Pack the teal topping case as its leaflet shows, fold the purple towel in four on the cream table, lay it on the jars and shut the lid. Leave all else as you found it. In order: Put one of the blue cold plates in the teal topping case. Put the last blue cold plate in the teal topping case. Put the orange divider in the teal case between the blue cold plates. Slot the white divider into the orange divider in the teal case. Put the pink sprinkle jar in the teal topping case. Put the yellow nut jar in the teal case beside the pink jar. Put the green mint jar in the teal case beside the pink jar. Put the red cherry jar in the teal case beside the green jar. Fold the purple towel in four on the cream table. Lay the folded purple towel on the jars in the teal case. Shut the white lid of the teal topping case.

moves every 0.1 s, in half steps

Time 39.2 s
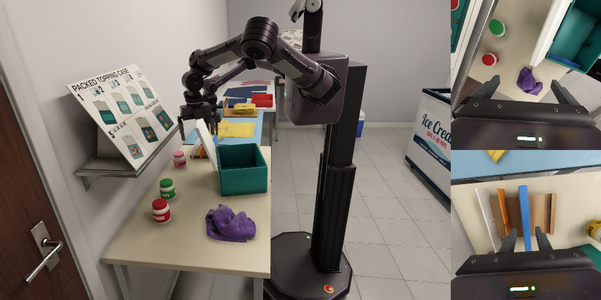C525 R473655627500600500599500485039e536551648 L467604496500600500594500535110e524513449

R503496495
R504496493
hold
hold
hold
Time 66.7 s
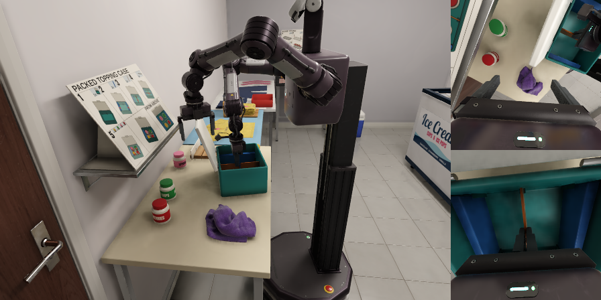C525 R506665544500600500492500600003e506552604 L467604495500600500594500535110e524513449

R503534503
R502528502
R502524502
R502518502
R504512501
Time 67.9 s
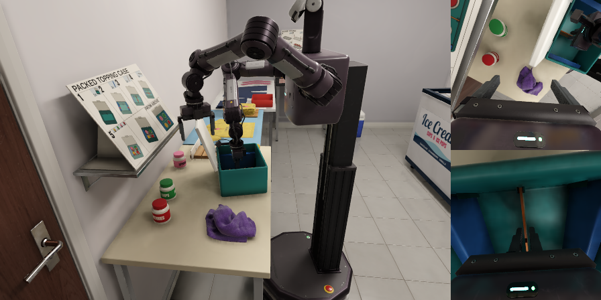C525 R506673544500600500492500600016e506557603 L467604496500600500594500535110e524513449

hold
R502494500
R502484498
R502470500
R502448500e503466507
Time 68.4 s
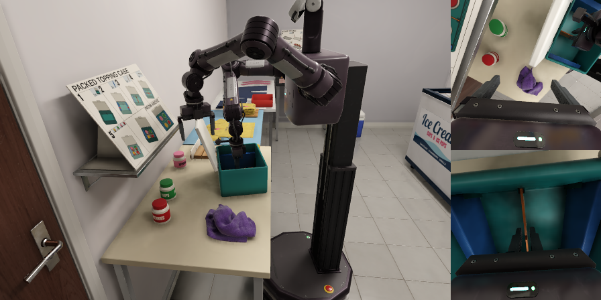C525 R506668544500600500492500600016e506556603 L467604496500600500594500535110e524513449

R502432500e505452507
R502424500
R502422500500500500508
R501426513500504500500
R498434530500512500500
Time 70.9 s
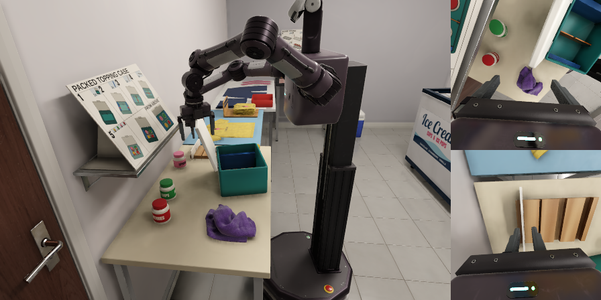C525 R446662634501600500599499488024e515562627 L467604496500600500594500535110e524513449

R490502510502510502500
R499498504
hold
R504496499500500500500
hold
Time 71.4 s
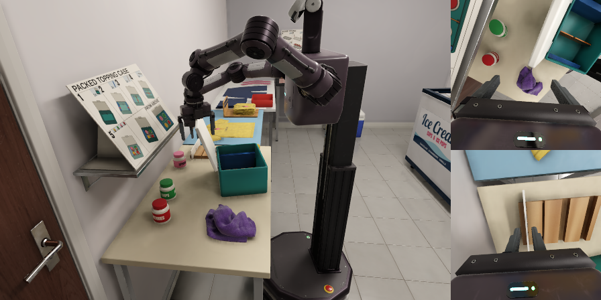C525 R444662636500600500599499485024e514564623 L467604496500600500594500535110e524513449

hold
hold
hold
R509496498
R510496494
hold
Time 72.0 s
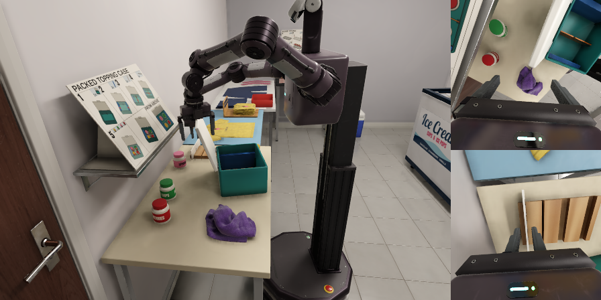C525 R445662635501600500599499485024e514563624 L467604496500600500594500535110e524513449

hold
hold
R507506497
R507518497500502500500
R507532497
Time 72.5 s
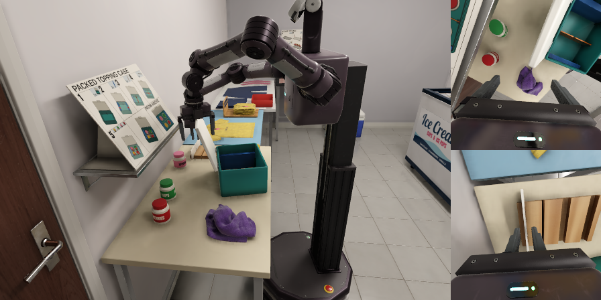C525 R445665635501600500599499484024e514565624 L467604496500600500594500535110e524513449

R507540497502502502500
R506536499
R506524499500500500500
R505510497
hold
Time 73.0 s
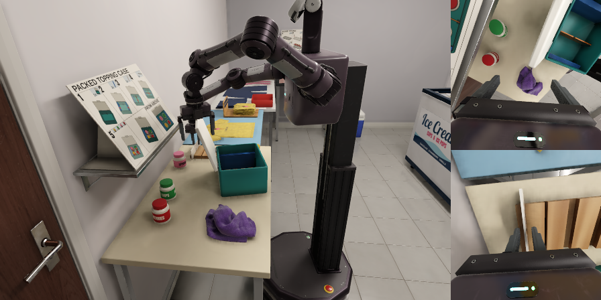C525 R445673635500600500599500484024e513571619 L467604496500600500594500535110e524513449

hold
R507496497500500500476
hold
hold
hold
hold
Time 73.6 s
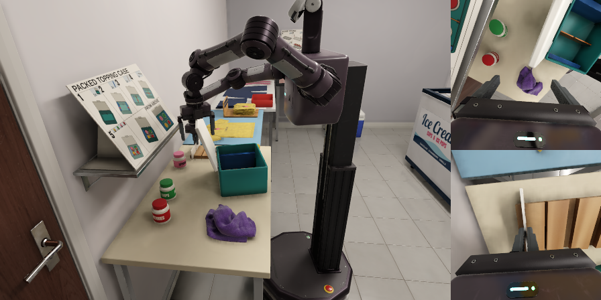C525 R445673635500600500599500484003e513571619 L467604496500600500594500535110e524513449

hold
hold
hold
R507484497
R507470497
R509454498
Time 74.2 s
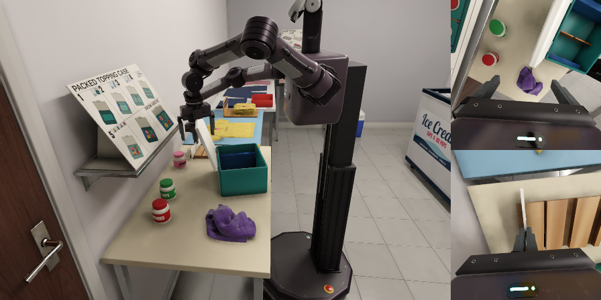C525 R445670635500600500599500484003e513569621 L467604496500600500594500535110e524513449

R513442497
R527436489500498500500
R545436481500496500500e533446558
R561434472500494500500
R573434467500492500500
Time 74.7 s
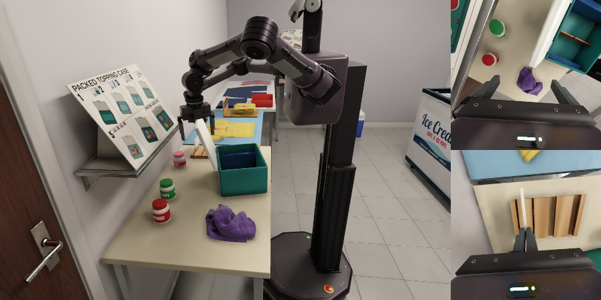C525 R453654632500600500599500486003e523555637 L467604496500600500594500535110e524513449

R576436461500492500500
R577438457498492498500
R576442451498490498500
R575446447500490498500e534476522
R575454438500490498500e528470514
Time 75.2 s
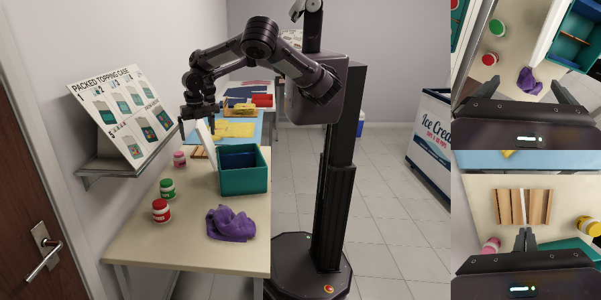C525 R474638620499600501600501495003e538547650 L467604496500600500594500535110e524513449

R572460432498492500500e521476509
R567468424498492498500e506474499
R563476417500492498500e490478490
R558484412500492498500e479482483
R553492407500492500500e469478475
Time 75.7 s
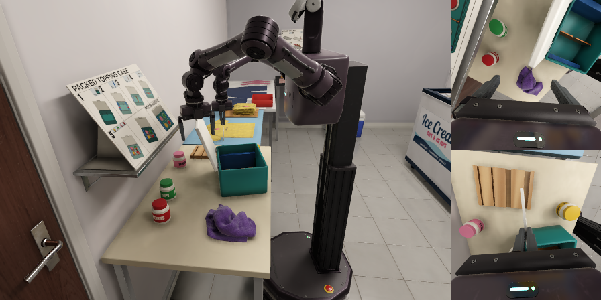C525 R491630600500600501600500502003e540541650 L467604496500600500594500535110e524513449

R549496404498494500500e459470463
R545502405e450478455
R541506404500498500500e442488447
R537508402500496500500e438492438
R534510401e437496431
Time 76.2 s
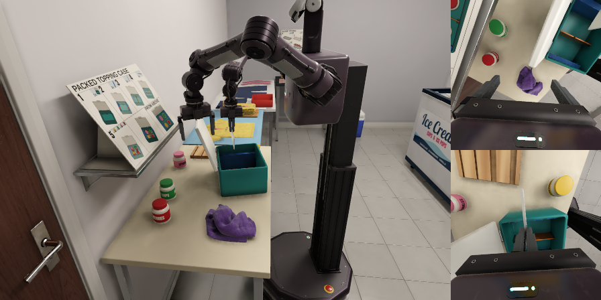C525 R501631576499600501600500506003e527536637 L467604496500600500594500535110e524513449

R529512402498498500500e439502423
R528514408e445504423
R525512420
R518508443
R511504468
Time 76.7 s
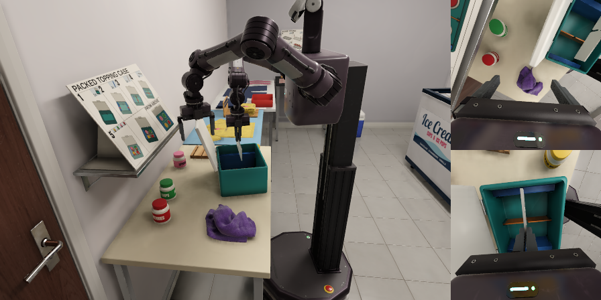C525 R509635551500600501600500507003e513536618 L467604495500600500594500535110e524513449

R505502487
R503500497
R502498500
hold
hold
hold
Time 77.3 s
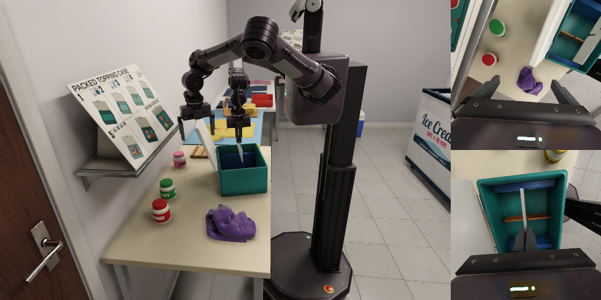C525 R509635549500600500600500507003e513537617 L467604496500600500594500535110e524513449

hold
R500500502
R497500503
hold
hold
R504502501
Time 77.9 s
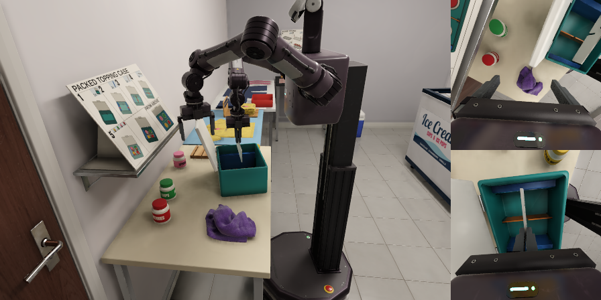C525 R508635550500600500600500507003e513537617 L467604496500600500594500535110e524513449

R504510501
R502522498500498500500
R500538498
R502548500
R502548500
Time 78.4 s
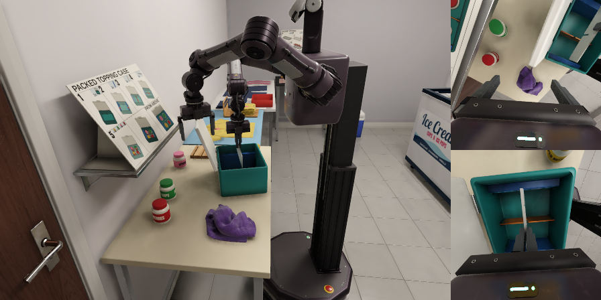C525 R508643549500600500600500508003e511542615 L467604496500600500594500535110e524513449

R502542498e492522490
R502534498e493516486
R502526500
R502524500
R502524500
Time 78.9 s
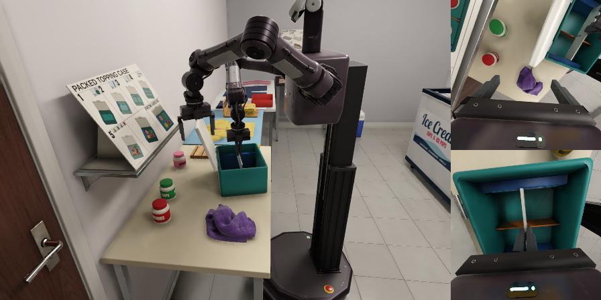C525 R508653549500600500600500508003e509547613 L467604496500600500594500535110e524513449

R502524500
R502522500
R502518500
R502516500
R502518500
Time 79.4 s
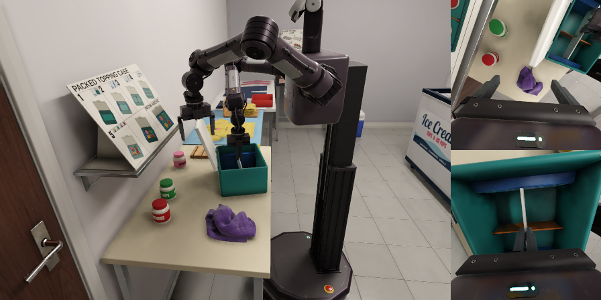C525 R508659549500600500600500508003e508551612 L467604496500600500594500535110e524513449

R504522501
R504526501
R502530500
R502532500
R502530500e496514491
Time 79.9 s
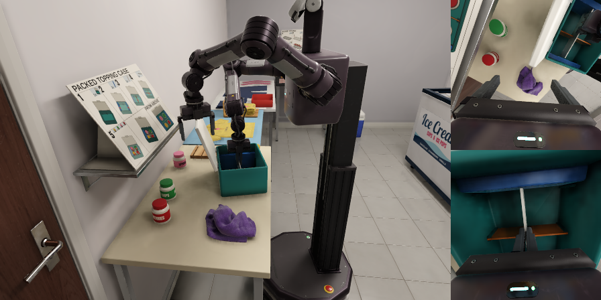C525 R508667549500600500600500508003e508556610 L467604496500600500594500535110e524513449

R502526500
R500520500
R502514500
R502510500
hold
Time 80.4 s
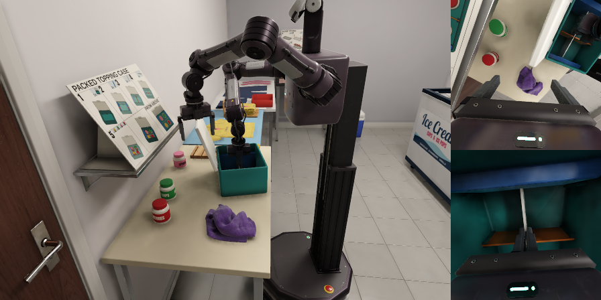C525 R508672549500600500600500508003e507559609 L467604496500600500594500535110e524513449

hold
hold
R502502500500500500513
hold
hold
hold
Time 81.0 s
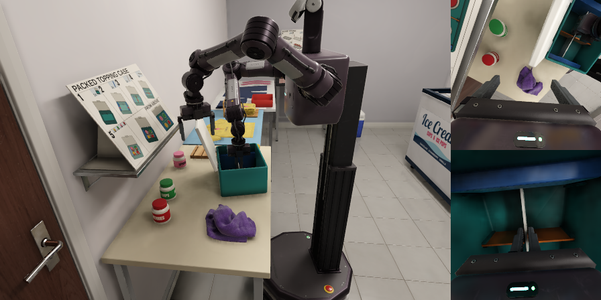C525 R508673549500600500600500508016e507559609 L467604496500600500594500535110e524513449

hold
hold
R504492501
R502478500
R502458500
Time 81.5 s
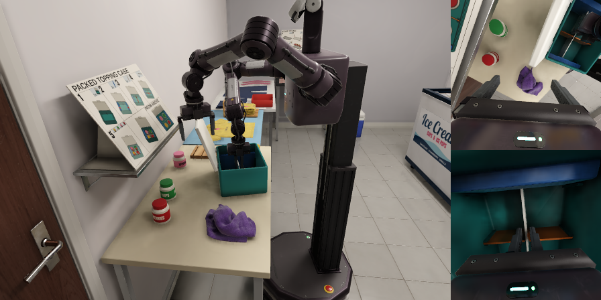C525 R508670549500600500600500508016e507558609 L467604496500600500594500535110e524513449

R502440500
R502428500
R502422500e508450512
R499424506500502500540e511450515
R496428518500504500540e518456530
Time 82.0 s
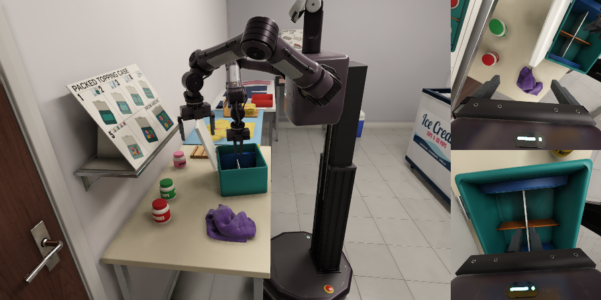C525 R508650550500600500600500507016e510546614 L467604496500600500594500535110e524513449

R487440542498512500540e530468560
R474456574494522499540e549480586
R463472596494528499540e561490597
R453482603494528501540e565496588
R440488598494526501537
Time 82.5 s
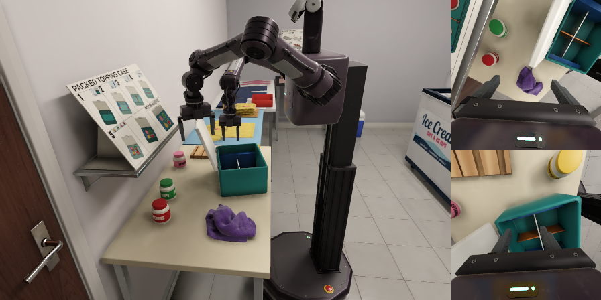C525 R498641572499600495599500485067e524541636 L467604496500600500594500535110e524513449

R430494589496522501500
R418504578498520502500
R408512566498518502500
R401518550498514502500
R396524537498512502500e459512463
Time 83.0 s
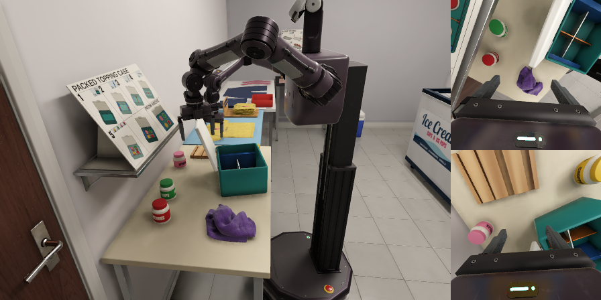C525 R473644591498600491595499469083e529544642 L467604496500600500594500535110e524513449

R392528526498512502500e448514448
R390530515498514502500e442522436
R391530501497518503500e440532426
R390528491497522505500e441540414
R394526481495526505500e443548404
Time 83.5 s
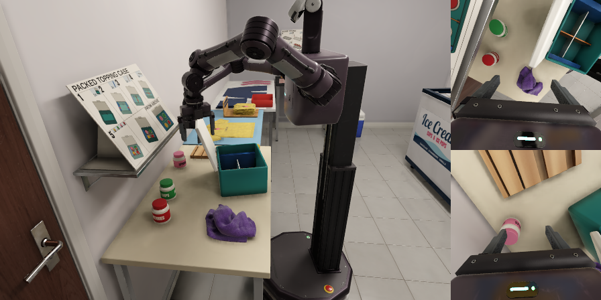C525 R442652594495599488588499453083e514551625 L467604496500600500594500535110e524513449

R405522477495530505500
R425514476495528505500
R453506480497520503500
R476502487499512504500
hold
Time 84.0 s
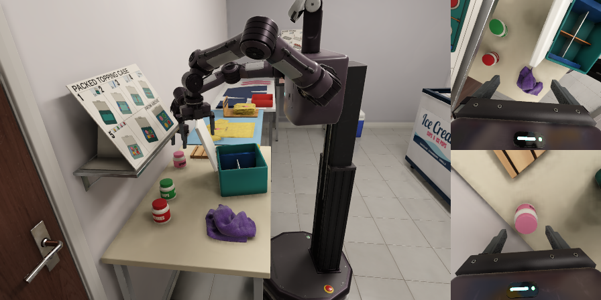C525 R426655590490599487578500438083e506560605 L467604496500600500594500535110e524513449

R502498500
R506498501500500500500
R506500499
hold
hold
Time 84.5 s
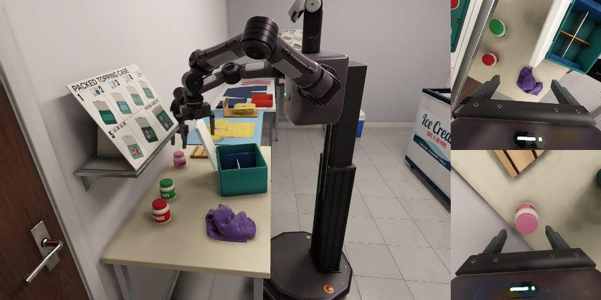C525 R426656590489599487578500438083e506561605 L467604496500600500594500535110e524513449

hold
hold
R511496498
hold
hold
hold
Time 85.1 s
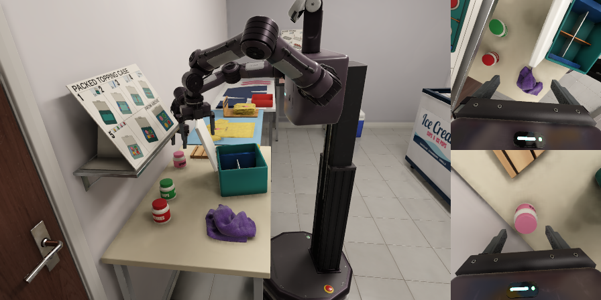C525 R427655590489599487578500438083e506560606 L467604496500600500594500535110e524513449

R505510497
R503524495
R504538493
R500544492500502500500
R501542494
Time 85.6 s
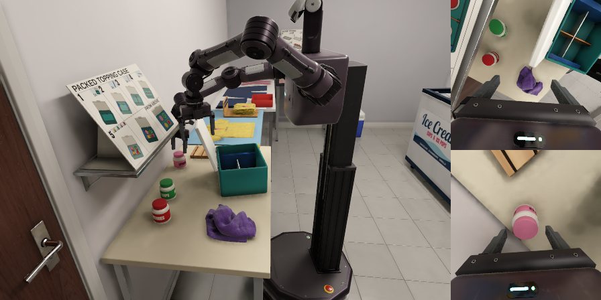C525 R426663589490599487578499437083e506567599 L467604496500600500594500535110e524513449

R503528495500500502500
R507512497
R508502500
hold
R508496500500500500460
